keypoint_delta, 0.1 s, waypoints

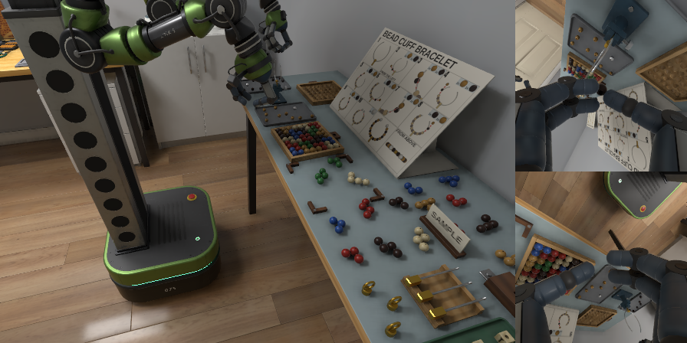R -16 350 703, -7 97 25, -86 -18 48, 13, tips 0 -16 129, 12 14 130, -12 14 130. L 82 341 1101, 11 72 -68, 76 39 53, 4, tips 0 11 130, 12 -11 131, -12 -9 130. Base. Camera 1308, 0 63 77, 100 0 0

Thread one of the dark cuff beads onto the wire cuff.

R500500501496499502504501497t500500500i500500500m500500500 L491522474509460464517459470t500499500i500501499m500500500 B500500500
